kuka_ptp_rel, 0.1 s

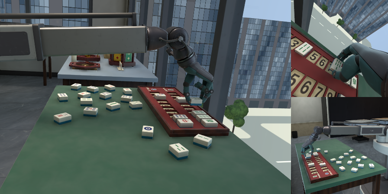R joints -12 96 269 0 -59 0, 884 193 71, 0 0 -100, 98 21 0, 38, tips 15 17 122, 24 70 123, 6 70 123, -8 29 64, -17 31 56. Torso joints 499. Base. Camera 669 -642 306, 4 96 -28, 100 -2 9

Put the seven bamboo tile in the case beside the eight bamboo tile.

PTP_REL {A1 0.04, A2 -0.56, A3 -0.8, A4 0.03, A5 0.56, A6 -0.05}
GRIP(22.2)
